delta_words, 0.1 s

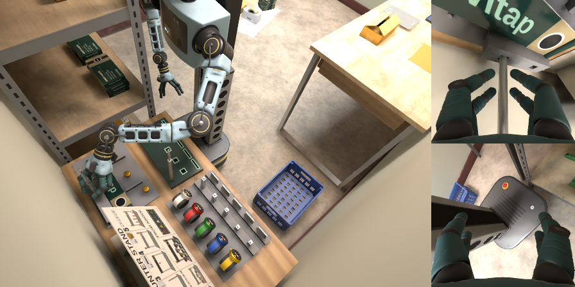R -156 1289 1140, 30 79 -53, -88 45 16, 112, tips 19 -66 131, 19 66 131, -19 66 131, -19 -66 131. L -348 942 362, -28 71 -64, 92 0 -40, 23, tips 18 19 131, 19 -21 130, -19 -20 131, -19 20 131. Base. Camera 1880, 8 85 52, 100 -9 0

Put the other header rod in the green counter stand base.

R right 0 tipaway 0t500500500i500500500m500500500r500500500 L left 1 down 3 near 3 tipaway 0 open 2t500502500i500501500m500499500r500501500 B500500500
